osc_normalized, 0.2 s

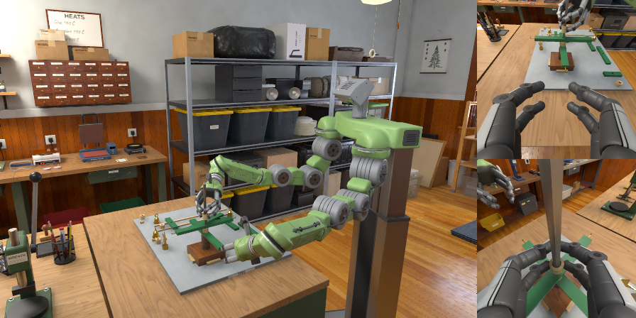R 715 101 212, 33 77 -55, 92 -39 0, 1, tips 19 -9 145, 18 8 144, -18 17 147, -18 -17 147. L 631 388 198, 30 -78 -55, -93 -36 1, 36, tips 18 26 146, 18 -27 147, -18 -27 147, -18 26 147. Base. Camera 760 1318 749, -14 -96 -25, -99 15 0

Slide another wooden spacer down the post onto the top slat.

[-0.001, 0.000, -0.098, 0.000, 0.000, 0.000, 0.99, 0.000, 0.016, -0.008, 0.000, -0.023, -0.010, 0.000, -0.024, -0.009, 0.000, 0.020, -0.009, 0.000, 0.000, 0.000, 0.000, 0.000, 0.000, 0.42, 0.000, 0.000, 0.000, 0.000, 0.000, 0.000, 0.000, 0.000, 0.000, 0.000, 0.000, 0.000, 0.000, 0.000, 0.000]
